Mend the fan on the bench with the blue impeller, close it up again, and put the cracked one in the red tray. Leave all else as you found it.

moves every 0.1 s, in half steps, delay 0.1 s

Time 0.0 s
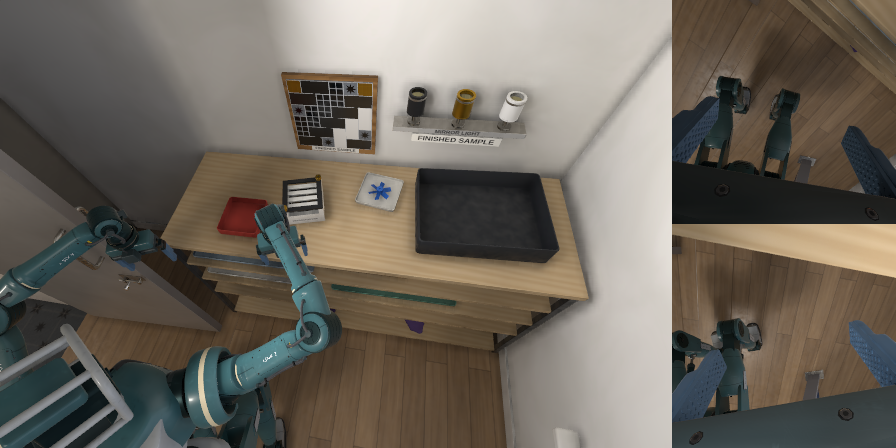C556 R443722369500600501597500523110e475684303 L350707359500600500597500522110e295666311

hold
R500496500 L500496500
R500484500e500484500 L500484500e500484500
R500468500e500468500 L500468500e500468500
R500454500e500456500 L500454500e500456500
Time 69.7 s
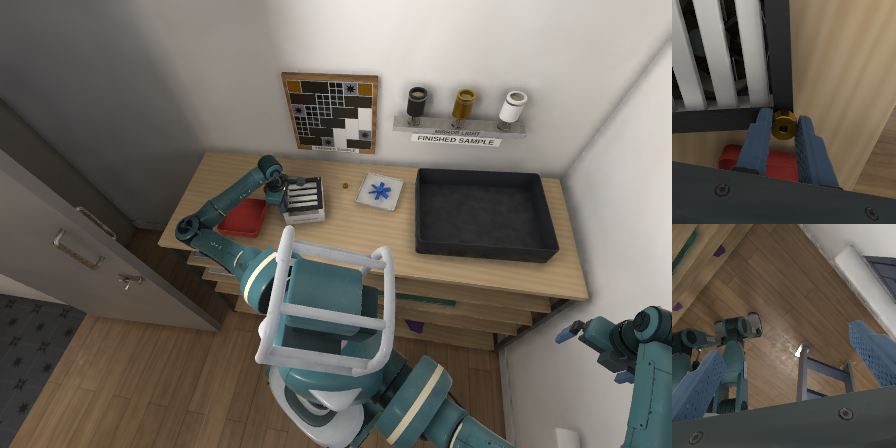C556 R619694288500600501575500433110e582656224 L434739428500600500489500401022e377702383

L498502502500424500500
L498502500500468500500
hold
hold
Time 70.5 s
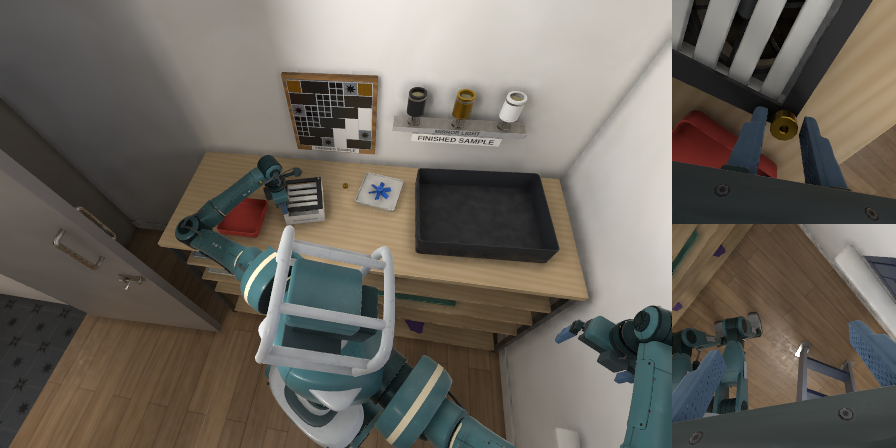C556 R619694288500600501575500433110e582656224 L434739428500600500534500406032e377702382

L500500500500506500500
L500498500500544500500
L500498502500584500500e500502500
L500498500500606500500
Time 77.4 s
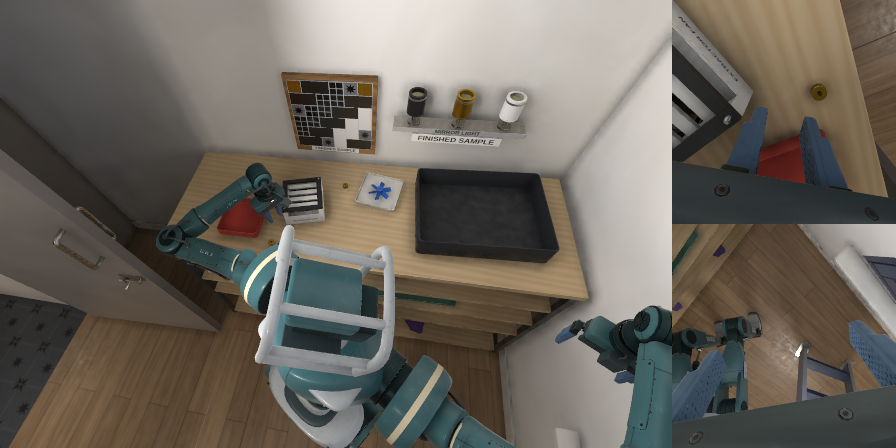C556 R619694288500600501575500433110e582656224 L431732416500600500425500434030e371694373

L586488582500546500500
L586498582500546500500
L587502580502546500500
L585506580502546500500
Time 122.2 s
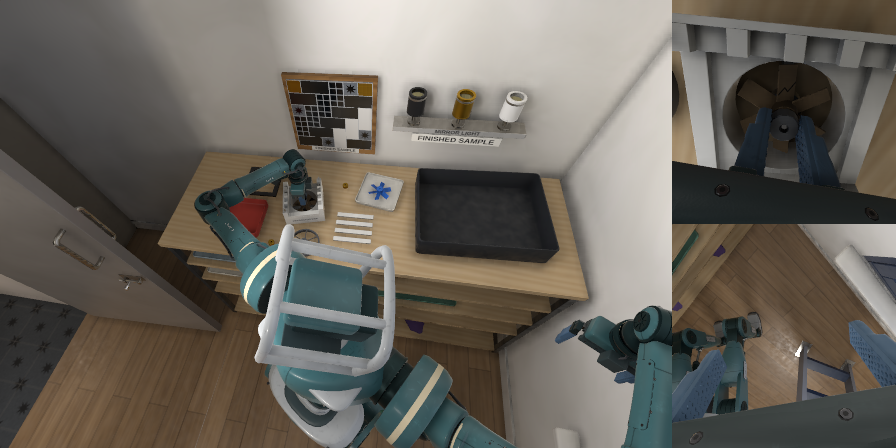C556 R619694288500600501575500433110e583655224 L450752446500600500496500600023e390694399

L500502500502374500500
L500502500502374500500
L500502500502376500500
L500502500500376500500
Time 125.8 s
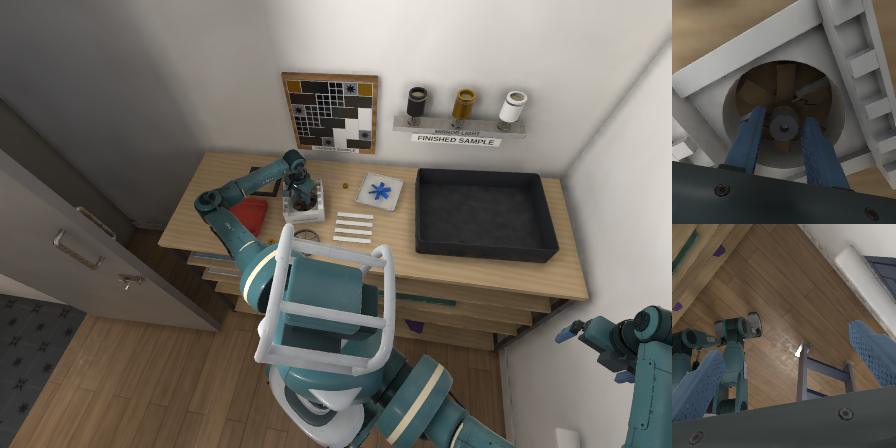C556 R619694288500600501575500433110e583655224 L450751446500600500426500567033e390694399

L500500500498626500500
L500500500498624500500
L500500500500624500500
L500500500500624500500
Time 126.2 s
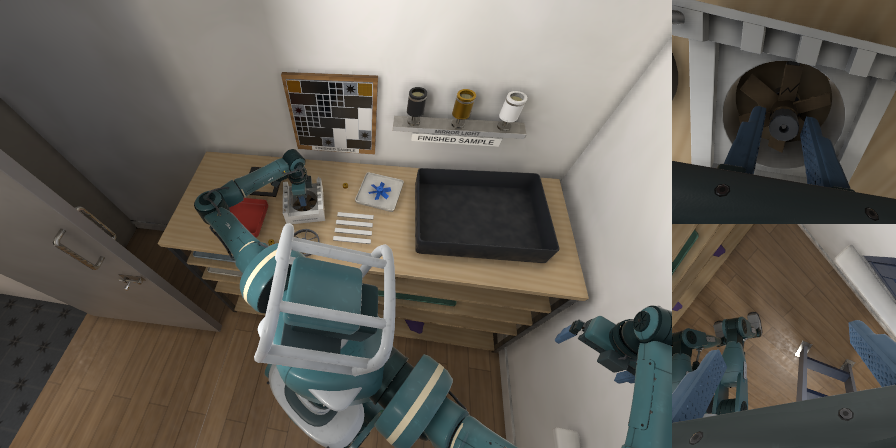C556 R619694288500600501575500433110e583655224 L450751446500600500506500600033e390694399

L500500500500624500500
L500500500500624500500
L500500500500624500500
L500500500500624502500
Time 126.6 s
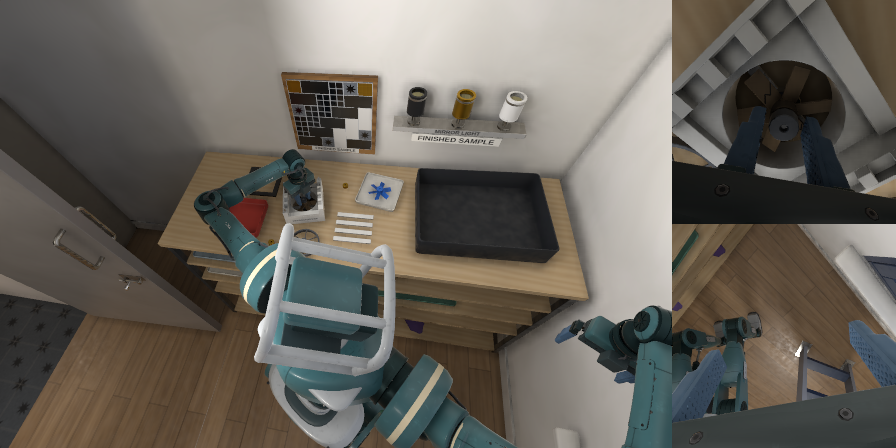C556 R619694288500600501575500433110e583655224 L450751446501600500581499558033e390694399

L500500500500624502500
L500500500500624500500
L500500500500624500500
L500500500500616502467
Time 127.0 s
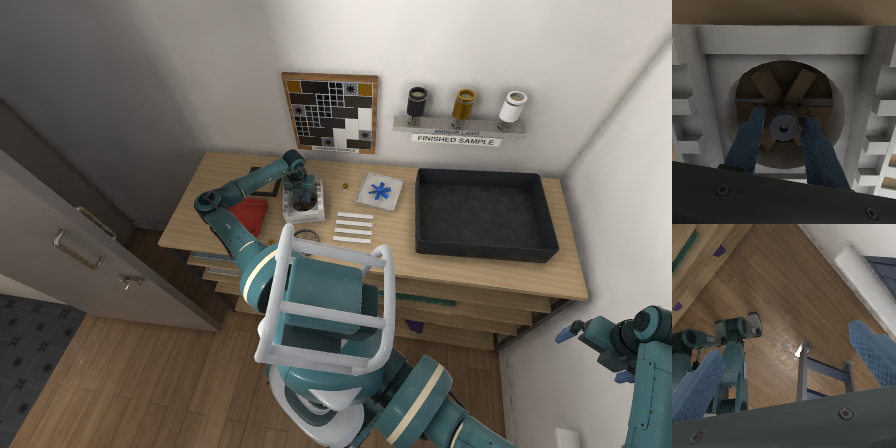C556 R619694288500600501575500433110e583655224 L450751446501600500597500474033e390694399

L500500500500574502500
L500500500500530500500
hold
L500500500500492500500
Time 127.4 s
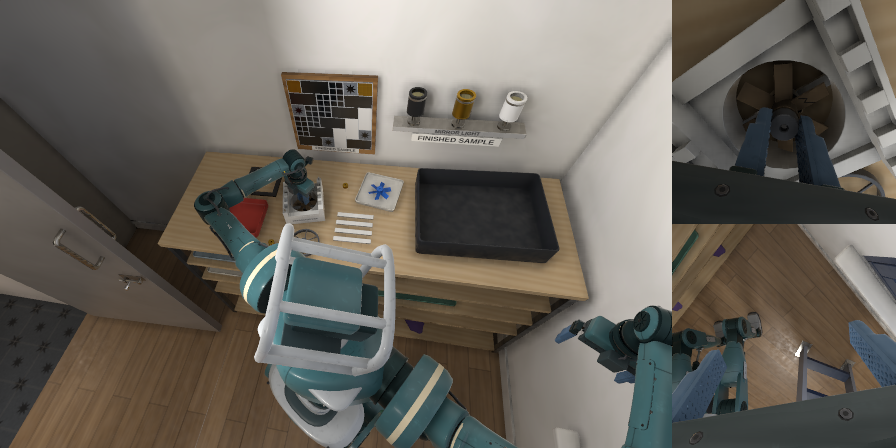C556 R619694288500600501575500433110e583655224 L450751446500600501576500435023e390694399

L500502500500450500500
L500502500500406500500
L500502500500382500500
L500502500500376500500
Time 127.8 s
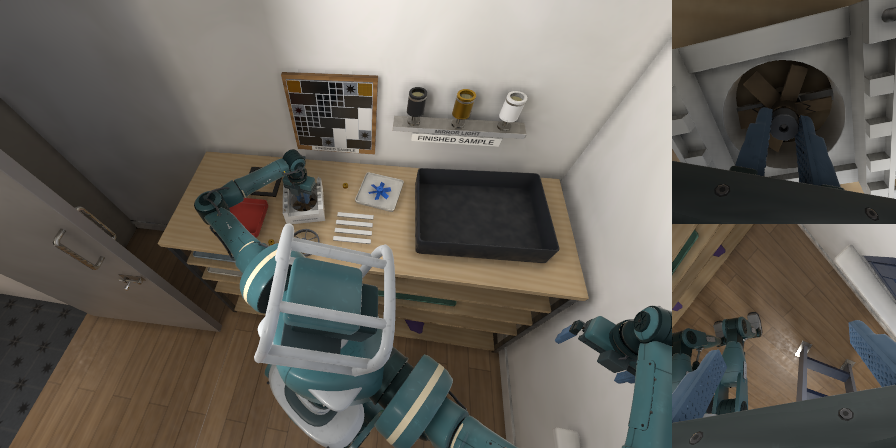C556 R619694288500600501575500433110e583655224 L450751446500600500596500474023e390695399

L500502500500374498500
L500502500500376498500
L500502500500376500500
L500502500500376500500
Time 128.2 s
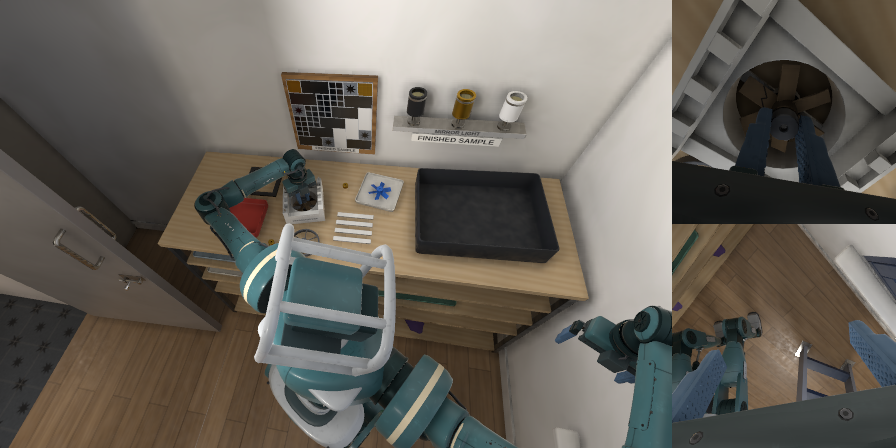C556 R619694288500600501575500433110e583655224 L450751446500600500581500558023e390695399

L500502500500376500500
L500502500502374500500
L500502500502374498500
L500502500502376498500
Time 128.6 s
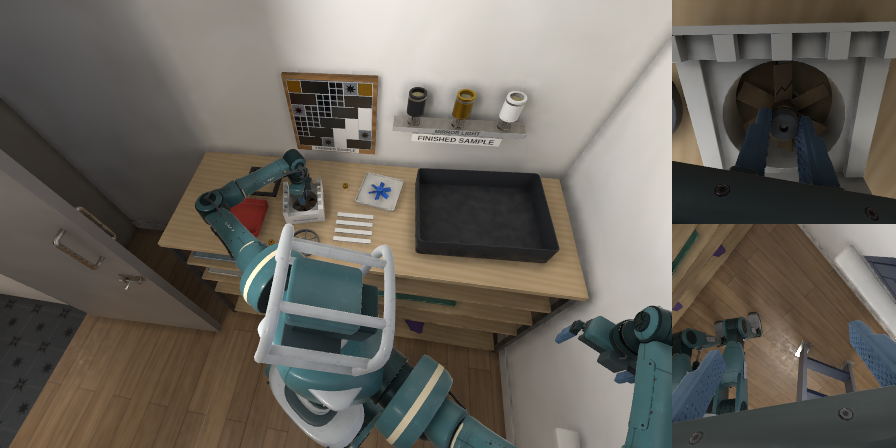C556 R619694288500600501575500433110e583655224 L450751446500600500506500600023e390695399

L500502500502376498500
L500502500502376500500
L500502500502376500500e498494502
L500502500500376500500
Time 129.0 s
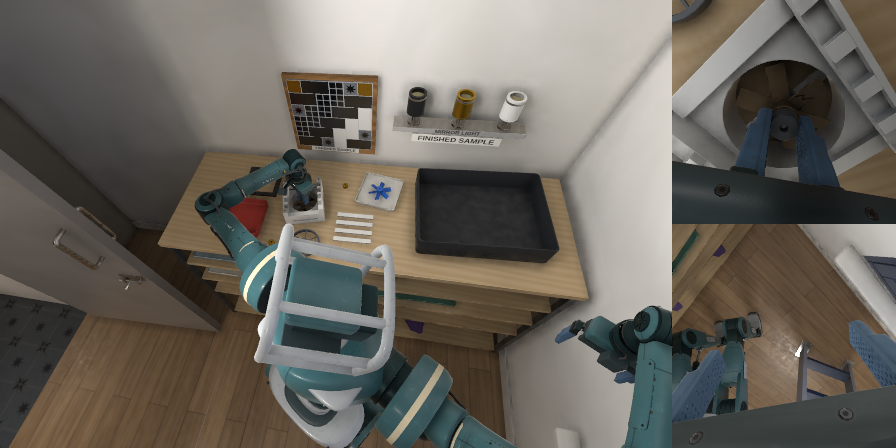C556 R619694288500600501575500433110e583655224 L450751446500600500427500568022e390695399

L500502500500376500500
L500502500502376500500
L500502500502376500500
L500502500502376500500
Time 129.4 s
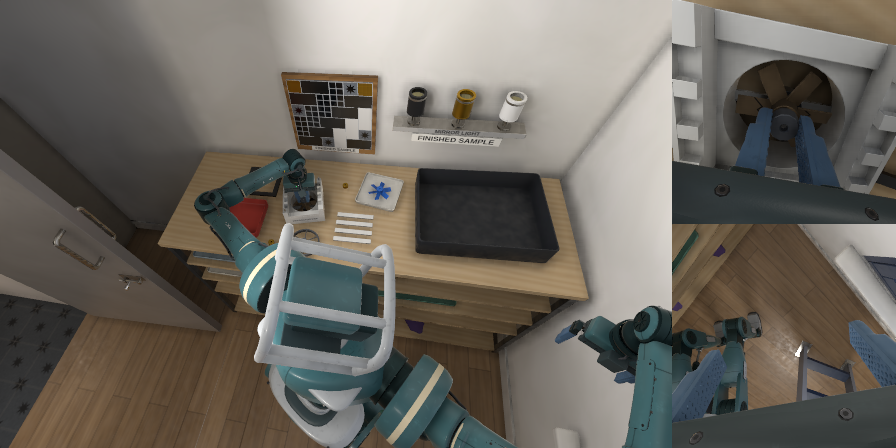C556 R619694288500600501575500433110e583655224 L450751446500600500401500486022e390694399

L500502500500376500500
L500502500500376500500
L500502500500374500500
L500502500500374500500
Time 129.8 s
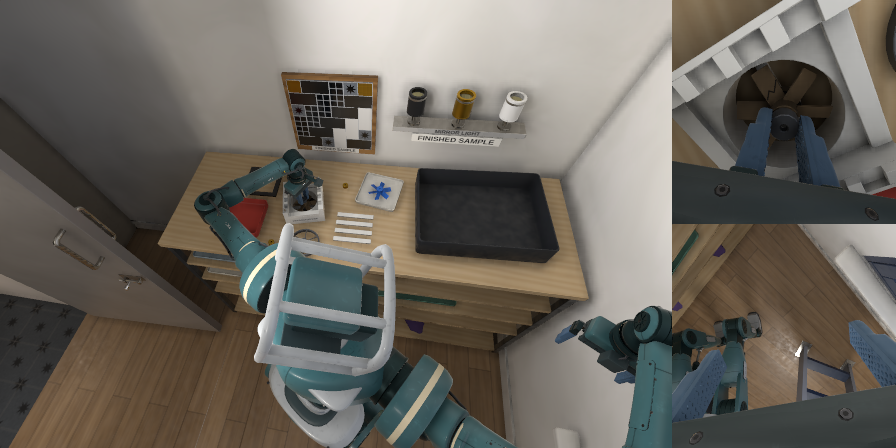C556 R619694288500600501575500433110e583655224 L450751446500600500448500415022e390694399

L500502500500376500500
L500502500500384500500
L500502500500426500500
L500502500500470500500
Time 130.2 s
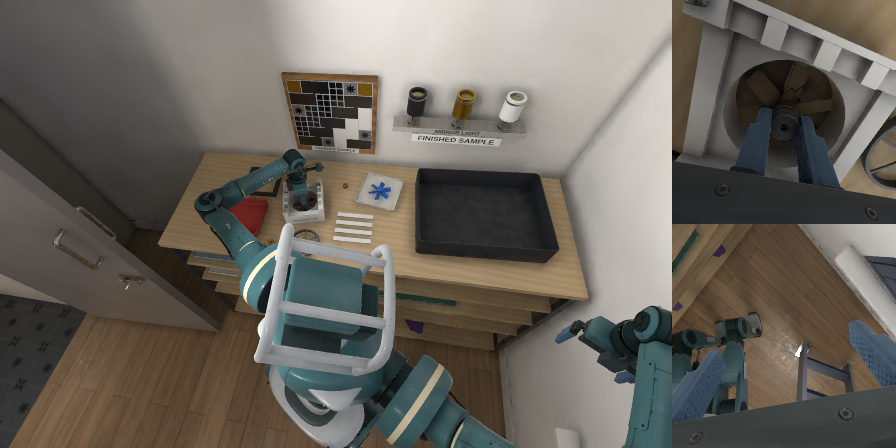C556 R619694288500600501575500433110e583655224 L450751446500600500528500404022e390695399

hold
hold
L500502500500500500511
hold
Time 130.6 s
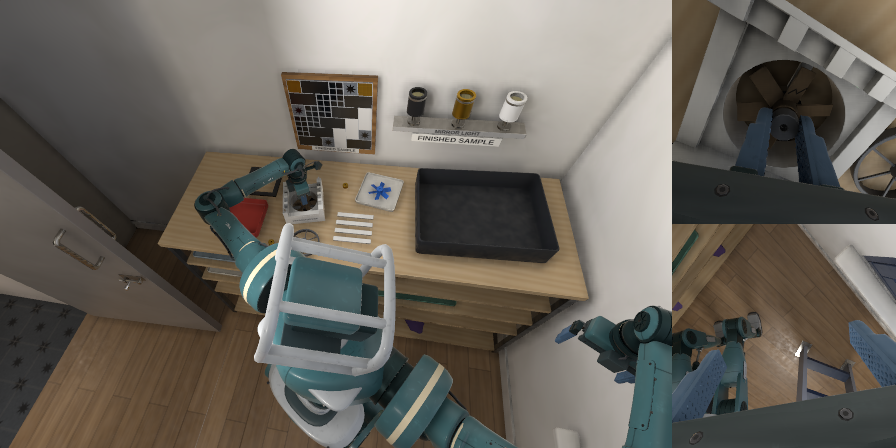C556 R619694288500600501575500433110e583655224 L450751446500600500534500406023e390695399

hold
hold
L500500500500510500500
L502498500500550500500
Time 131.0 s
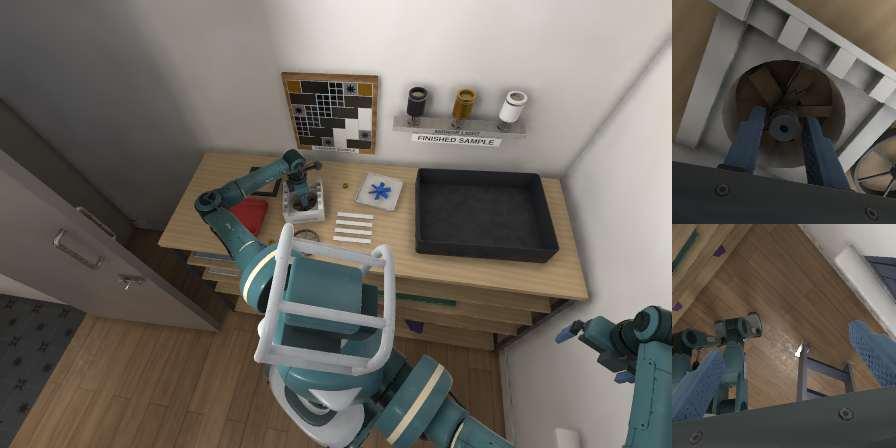C556 R619694288500600501575500433110e583655224 L450752445500600500534500406033e390695399

L502498500500594500500
L500498500500618500500
L500500500500624500500
L500500500500624500500
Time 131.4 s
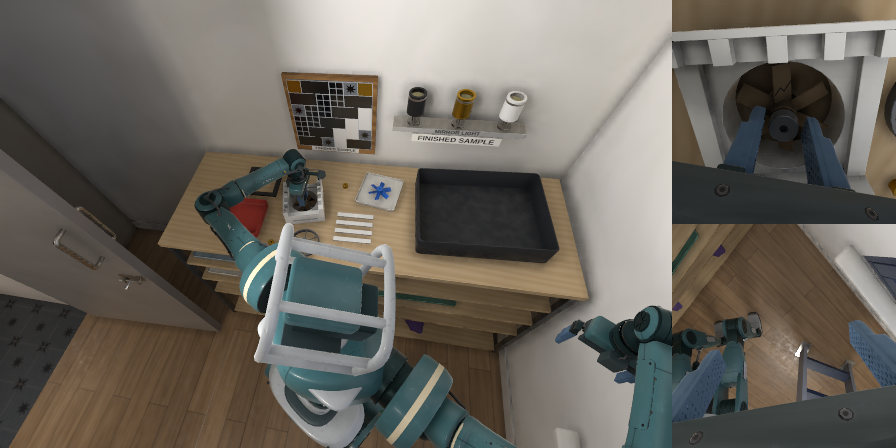C556 R619694288500600501575500433110e583655224 L450751445500600500469500405033e390695399

L500500500500624500500
L500500500500624500500
L500500500500624500500
L500500500500624500500
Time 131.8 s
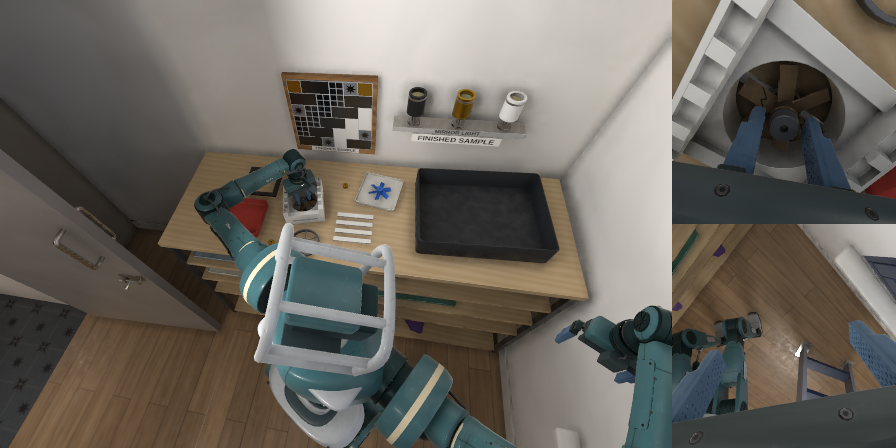C556 R619694288500600501575500433110e583655224 L450751445500600500407500464033e390695399

L500500500500624500500
L500500500500624500500
L500500500500624502500
L500500500500624502500
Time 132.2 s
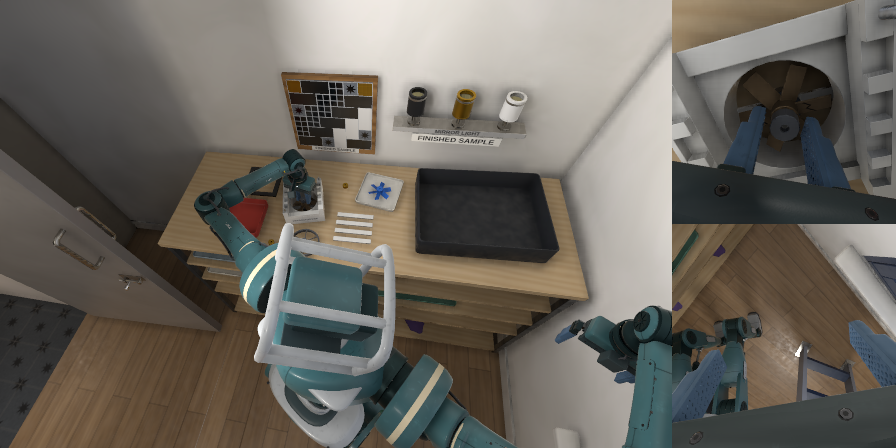C556 R619694288500600501575500433110e583655224 L450751446500600500413500549033e390695399

L500500500500624500500
L500500500498624500500
L500500500498624500500
L500500500500624500500
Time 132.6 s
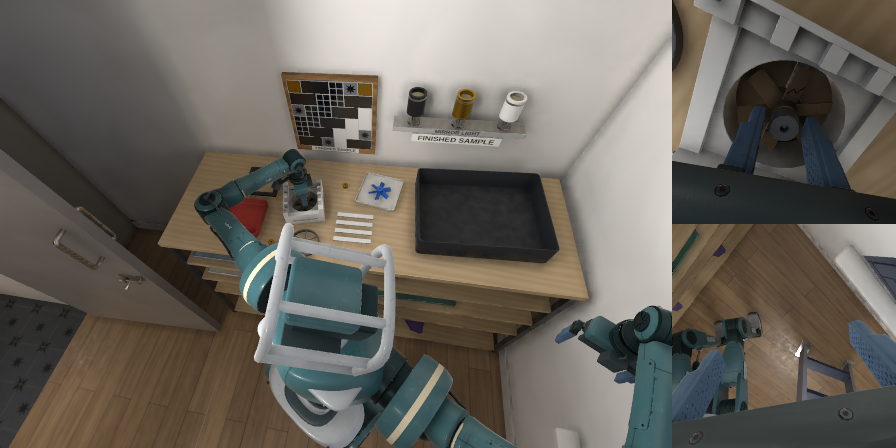C556 R619694288500600501575500433110e583655224 L450751445500600500483500599033e390695399

L500500502500624500500
L500500500500624500500
L500500500500624500500
L500500500500624500500
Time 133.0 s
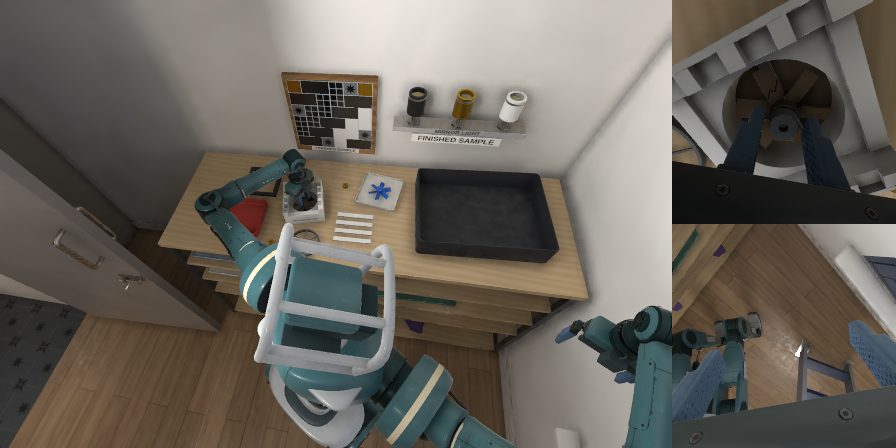C556 R619694288500600501575500433110e583655224 L450751446500600500566500575033e390695399

L500500500500624502500
L500500500500626502500
L500500500500626500500
L500500500498624500500
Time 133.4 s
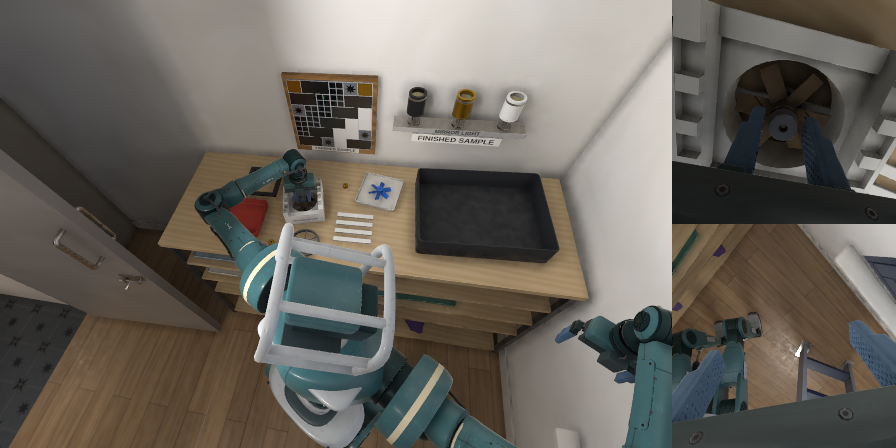C556 R619694288500600501575500433110e583655224 L450751446500600500600500496033e390695399

L500500500500616502467
L500500500500574500500
L500500500500530500500
hold
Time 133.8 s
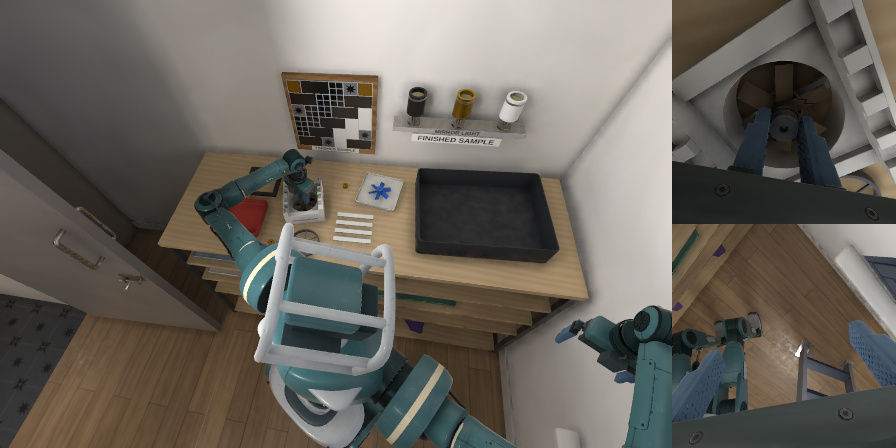C556 R619694288500600501575500433110e583655224 L450751446501600500577500436024e390695399

L500500500500492500500
L500500500500450500500
L500502500500406500500
L500502500500382500500
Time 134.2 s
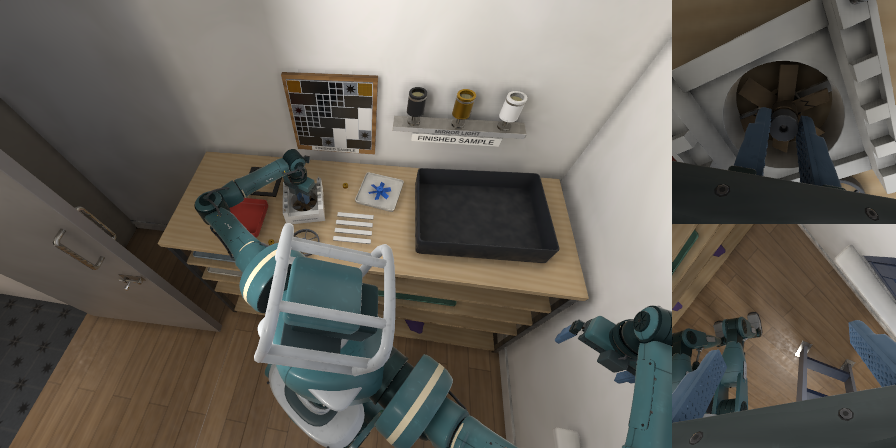C556 R619694288500600501575500433110e583655224 L450751446500600500589500454024e390695399

L500502498500376500500
L500502498500376500500
L500502498500376500500
L500502498500376500500
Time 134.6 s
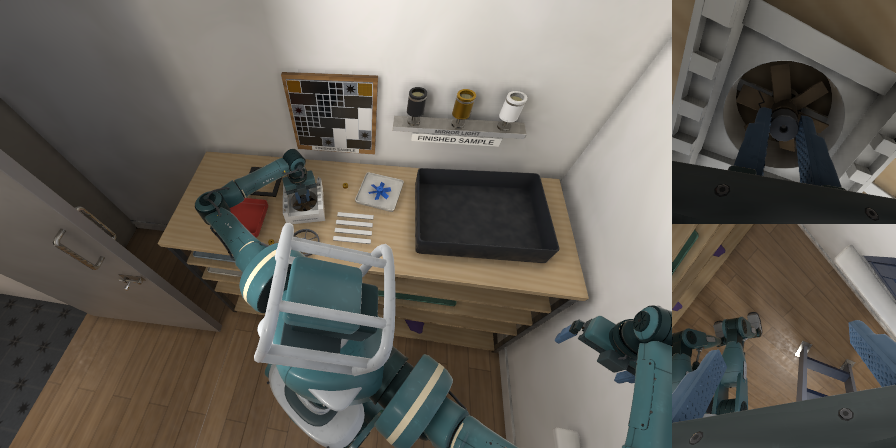C556 R619694288500600501575500433110e583655224 L450751446500600500592500539024e390695399

L502502500500376500500
L502502500502376500500
L502502500502376498500
L502502500502376498500
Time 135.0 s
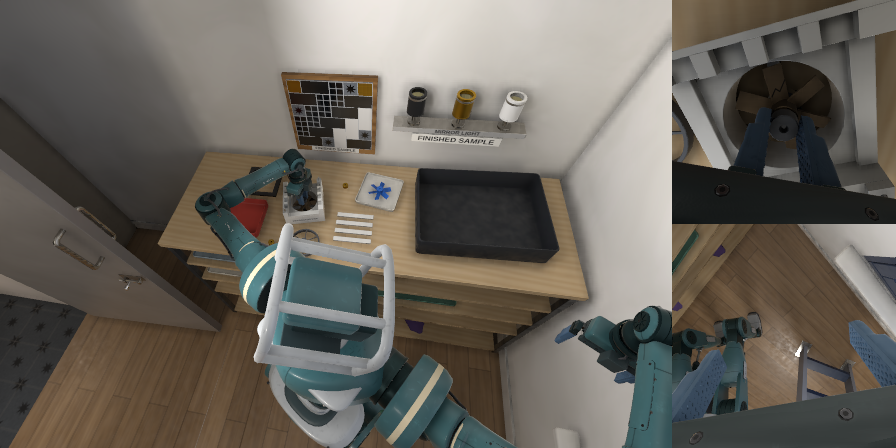C556 R618694288500600501575500433110e583655224 L450751446500600500528500596024e390696399

L502502500502376498500
L502502500502376500500
L502502500502374500500
L502502500502374498500
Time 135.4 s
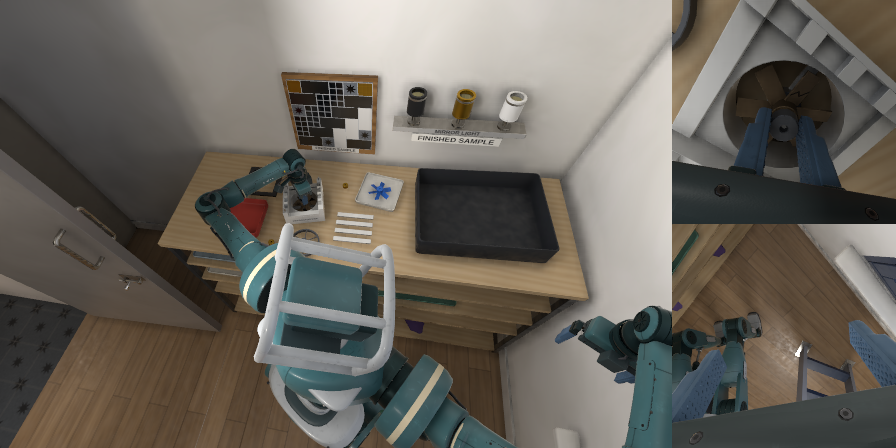C556 R618694288500600501575500433110e583655224 L450751445500600500444500583024e390696399

L502502500502376498500
L502502500502376500500
L502502500500376500500
L502502500500376500500
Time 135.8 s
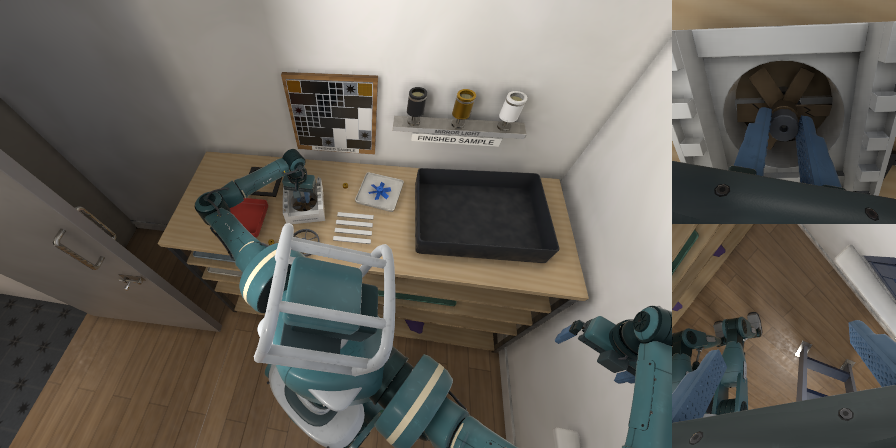C556 R618694288500600501575500433110e583655224 L450751445500600500400500508024e390695399

L500502500500376500500e498492502
L500502500502376500500
L500502500502376500500
L500502500500376500500
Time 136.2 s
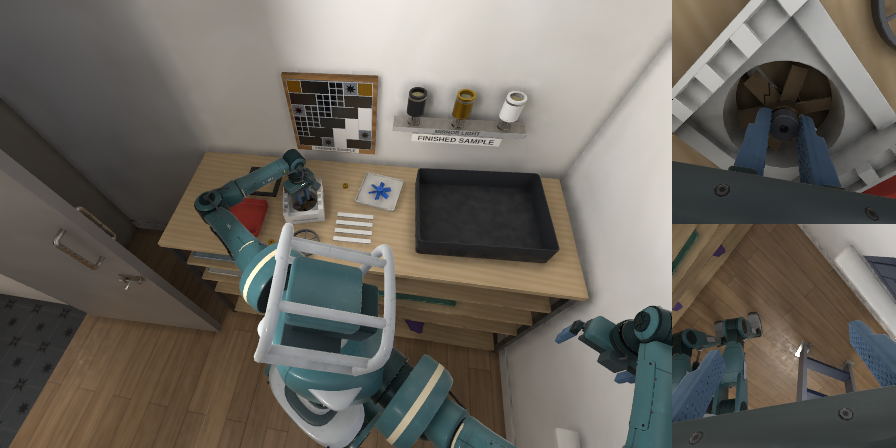C556 R619694288500600501575500433110e583655224 L450751445500600500431500428024e390694399

L500502500500376500500
L500502500500376500500
L500502500500384498500
L500502500500424498500
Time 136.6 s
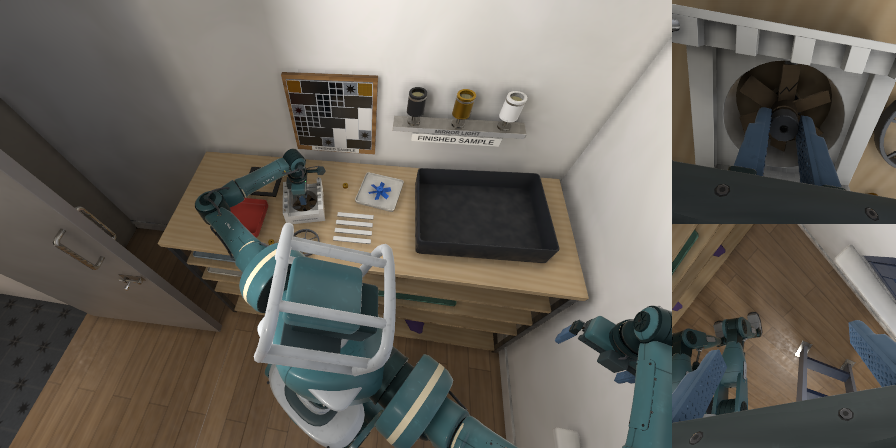C556 R619694288500600501575500433110e583655224 L450751446500600500511500401024e390695399

L500502500500470500500
hold
hold
L500502500500500500510
hold
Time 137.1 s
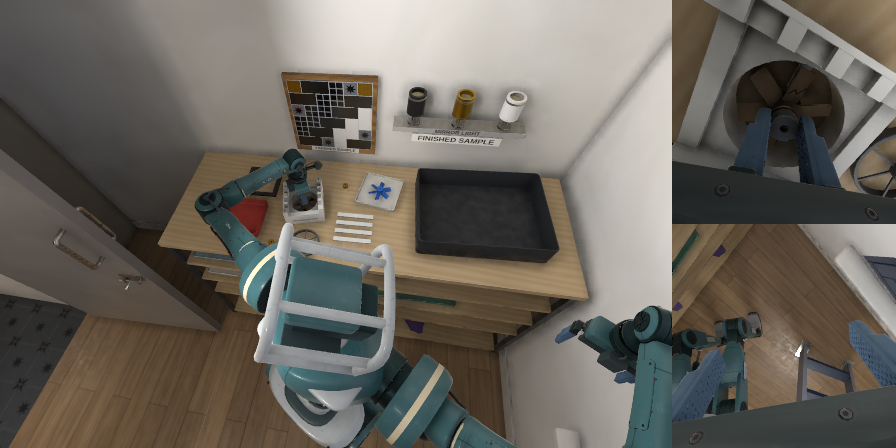C556 R619694288500600501575500433110e583655224 L450751446500600500534500406024e390695399

hold
hold
L500498500502508500500
L500498500500544500500
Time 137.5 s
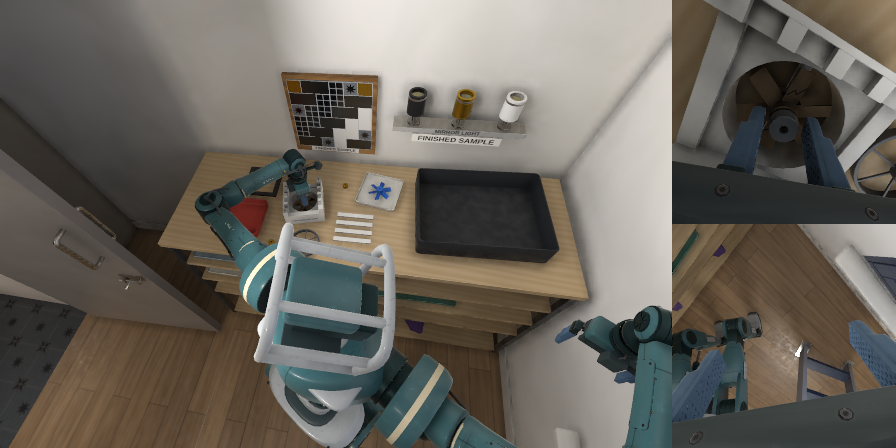C556 R619694288500600501575500433110e583655224 L450751446500600500534500406034e390695399

L498498500500584500500
L500500500500606500500
L500500500500610500500
L500500500500610500500
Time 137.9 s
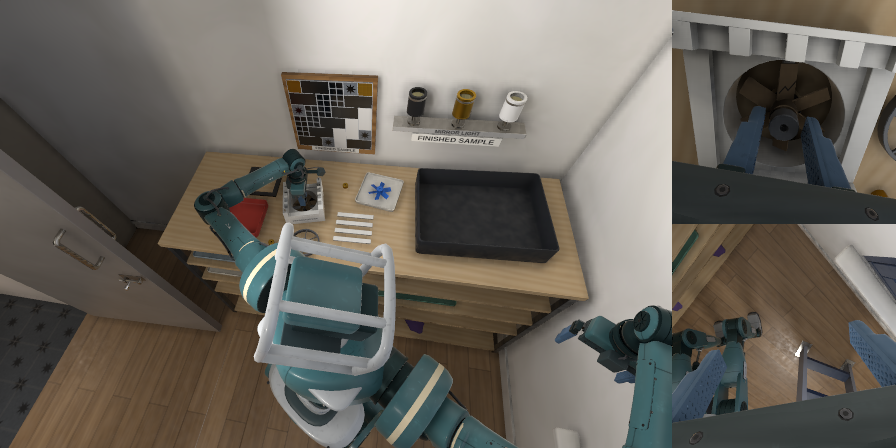C556 R619694288500600501575500433110e583655224 L450751446500600500485500401034e390695399

L500500500500610500500
L500500500500610500500
L500500500500610502500
L500500500500610502500
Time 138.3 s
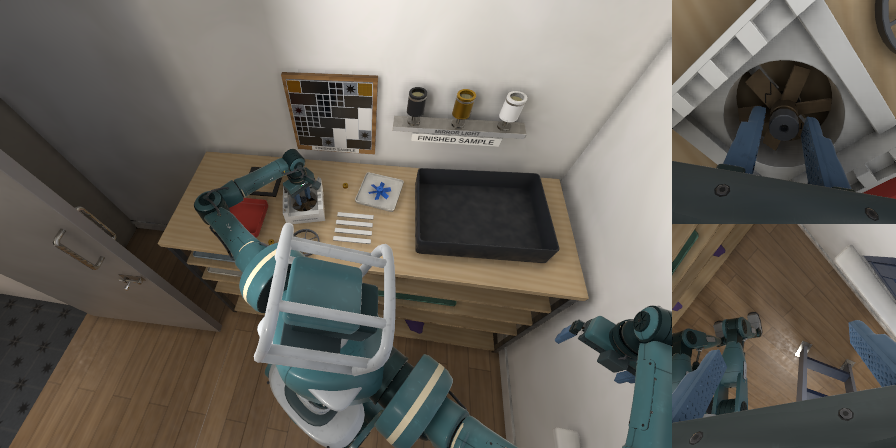C556 R619694288500600501575500433110e583655224 L450751446501600500420501441034e390695399

L500500500500610500500
L500500500500610500500
L500500500500610500500
L500500500500610500500
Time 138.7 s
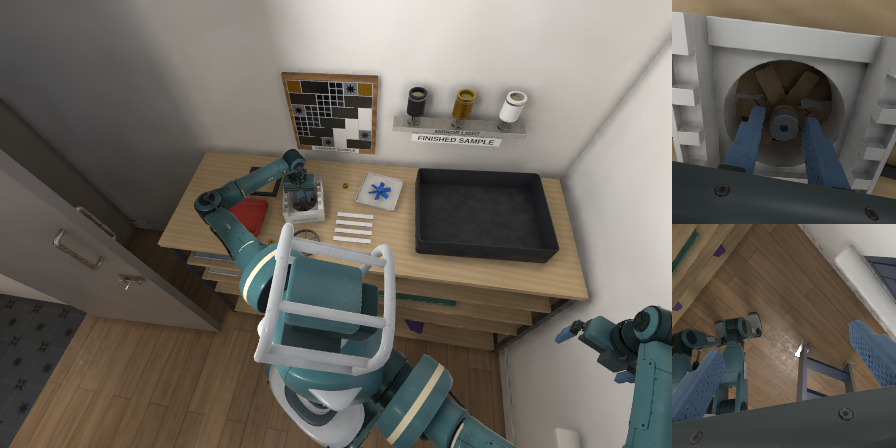C556 R619694288500600501575500433110e583655224 L450751446500600500401500515034e390695399

L500500500500608500500
L500500500500608500500
L500500500500602502466
L500500500500568500500
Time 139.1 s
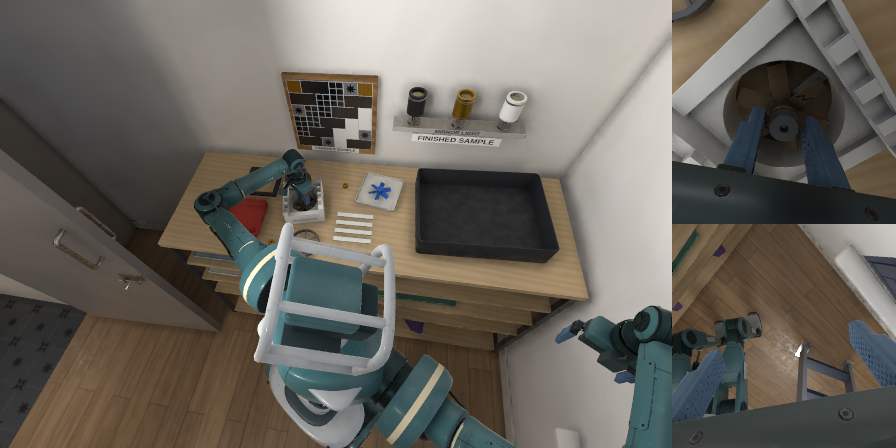C556 R619694288500600501575500433110e583655224 L450751445500600500440500580034e390695399

hold
L500500500500504500500
L500500500500492500500
L500500500500452500500
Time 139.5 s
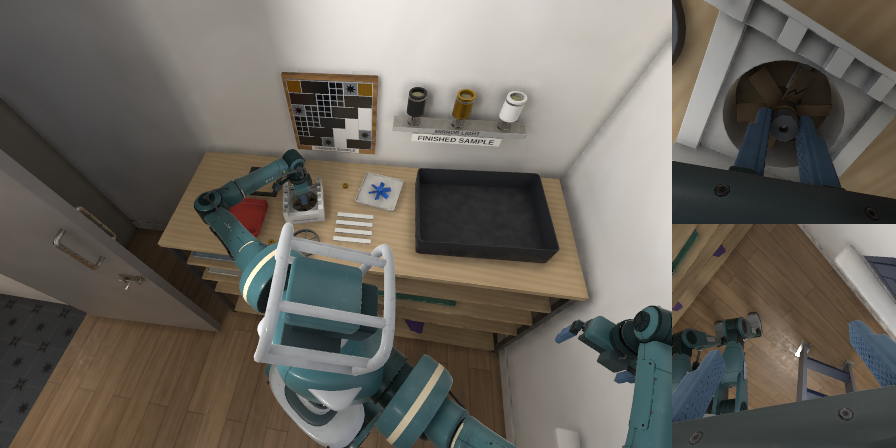C556 R619694288500600501575500433110e583655224 L450751446500600500467500594023e390695399

L500500500500408500500
L500502500500384500500
L500502500500380500500
L500502500500380500500
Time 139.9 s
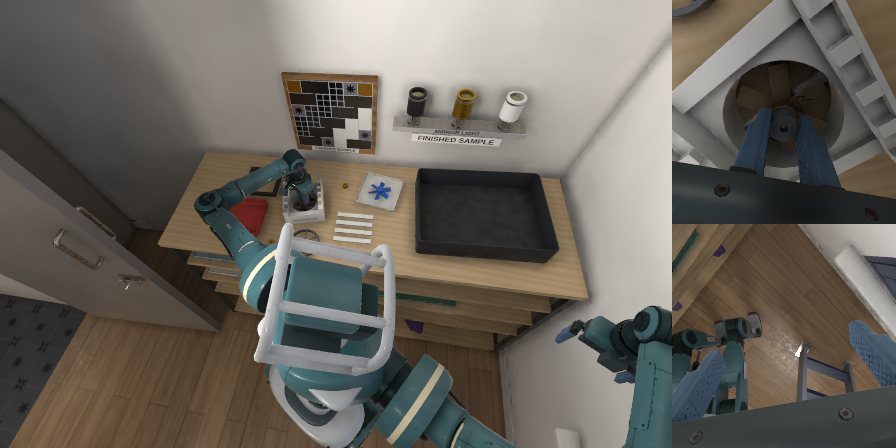C556 R619694288500600501575500433110e583655224 L450751445500600500423500564023e390695399

L500502500500380498500
L500502500500380498500
L500502500500378500500
L500502500500378500500
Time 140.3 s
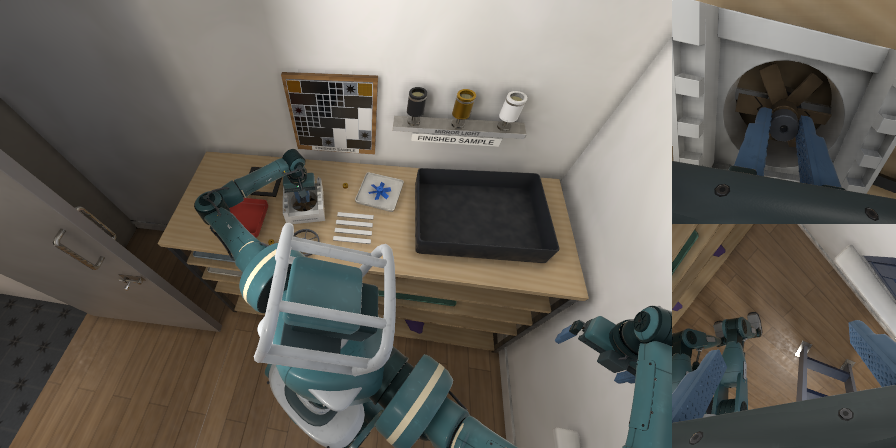C556 R619694288500600501575500433110e583655224 L450751445500600500401500484023e390695399

L500502500500380500500
L500502500500380500500
L500502500500380500500
L500502500502380500500
